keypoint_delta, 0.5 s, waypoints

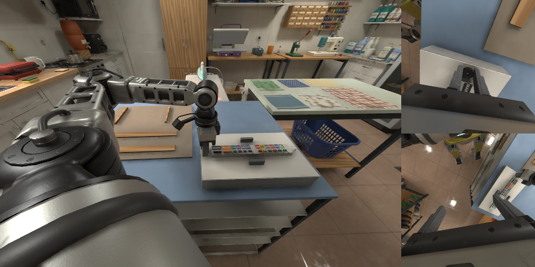R 206 -16 43, 0 100 0, -67 0 74, 110. L 14 349 337, 0 100 0, -12 0 99, 24. Base. Head 48 39. Camera 427, 0 63 78, 100 0 0

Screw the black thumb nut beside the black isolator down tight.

R500500500 L500500501518501515484501487 B500500500 E500499
